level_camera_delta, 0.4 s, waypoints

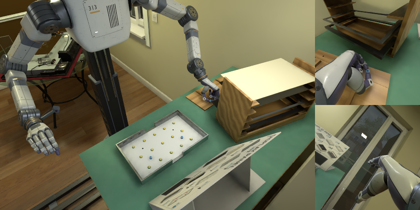R -399 591 418, 56 57 -60, 39 -82 -42, 96, tips 15 -12 123, 21 106 124, 4 106 125, -13 107 122, -28 104 102. L 261 751 825, -11 86 -50, -98 0 21, 1, tips 17 -34 106, 18 -57 108, 7 -44 67, -10 -41 60, -22 -41 54. Base. Camera 763, -3 68 74, 100 5 0

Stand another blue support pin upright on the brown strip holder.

Rt500500500r500500500l500500500 L500505500500500500499t500498499i500503499m500500500r500500500l501501500 B500500500
